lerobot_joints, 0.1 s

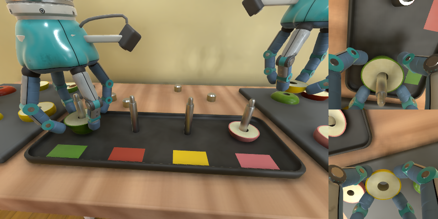R joints 102 67 -95 122 103 -72 136, 385 -220 77, -2 0 -100, 43 -90 -1, 39, tips 0 -27 123, 26 0 124, 0 26 123, -26 0 123. L joints 109 47 -104 121 -81 60 -40, 361 119 34, 0 -1 -100, -64 -77 1, 52, tips 0 32 123, 33 0 123, 0 -34 123, -33 0 124. Torso joints 388. Base. Head -2 30. Camera 168 -3 154, 86 -3 -50, -3 -100 0
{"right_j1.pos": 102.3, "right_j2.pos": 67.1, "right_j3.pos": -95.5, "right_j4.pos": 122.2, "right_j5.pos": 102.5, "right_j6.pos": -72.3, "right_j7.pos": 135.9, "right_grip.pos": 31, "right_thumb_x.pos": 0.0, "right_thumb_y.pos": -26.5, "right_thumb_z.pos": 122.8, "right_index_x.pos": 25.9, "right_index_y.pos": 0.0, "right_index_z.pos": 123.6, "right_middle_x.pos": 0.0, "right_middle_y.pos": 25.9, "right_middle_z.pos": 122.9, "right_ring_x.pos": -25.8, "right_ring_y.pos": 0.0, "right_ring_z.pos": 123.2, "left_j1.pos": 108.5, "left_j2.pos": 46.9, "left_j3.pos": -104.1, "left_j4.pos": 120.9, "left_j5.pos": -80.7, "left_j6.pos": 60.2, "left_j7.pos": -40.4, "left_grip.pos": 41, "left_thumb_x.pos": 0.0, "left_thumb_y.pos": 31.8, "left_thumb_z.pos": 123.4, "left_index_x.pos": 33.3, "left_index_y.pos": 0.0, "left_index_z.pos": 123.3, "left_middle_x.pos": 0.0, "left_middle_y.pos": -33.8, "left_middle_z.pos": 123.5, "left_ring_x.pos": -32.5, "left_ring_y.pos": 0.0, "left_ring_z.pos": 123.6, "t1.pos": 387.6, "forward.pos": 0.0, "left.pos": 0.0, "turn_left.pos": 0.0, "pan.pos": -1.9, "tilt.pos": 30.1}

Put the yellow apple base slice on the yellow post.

{"right_j1.pos": 104.8, "right_j2.pos": 62.3, "right_j3.pos": -93.7, "right_j4.pos": 122.3, "right_j5.pos": 104.8, "right_j6.pos": -73.1, "right_j7.pos": 139.2, "right_grip.pos": 19, "right_thumb_x.pos": 0.0, "right_thumb_y.pos": -24.2, "right_thumb_z.pos": 122.9, "right_index_x.pos": 20.5, "right_index_y.pos": 0.0, "right_index_z.pos": 121.9, "right_middle_x.pos": 0.0, "right_middle_y.pos": 22.2, "right_middle_z.pos": 121.5, "right_ring_x.pos": -21.1, "right_ring_y.pos": 0.0, "right_ring_z.pos": 121.8, "left_j1.pos": 110.6, "left_j2.pos": 49.1, "left_j3.pos": -102.1, "left_j4.pos": 121.2, "left_j5.pos": -77.1, "left_j6.pos": 62.5, "left_j7.pos": -42.4, "left_grip.pos": 48, "left_thumb_x.pos": 0.0, "left_thumb_y.pos": 36.7, "left_thumb_z.pos": 123.4, "left_index_x.pos": 36.4, "left_index_y.pos": 0.0, "left_index_z.pos": 123.3, "left_middle_x.pos": 0.0, "left_middle_y.pos": -37.6, "left_middle_z.pos": 123.4, "left_ring_x.pos": -37.4, "left_ring_y.pos": 0.0, "left_ring_z.pos": 123.6, "t1.pos": 388.0, "forward.pos": 0.3, "left.pos": 0.0, "turn_left.pos": 0.0, "pan.pos": -1.7, "tilt.pos": 30.0}
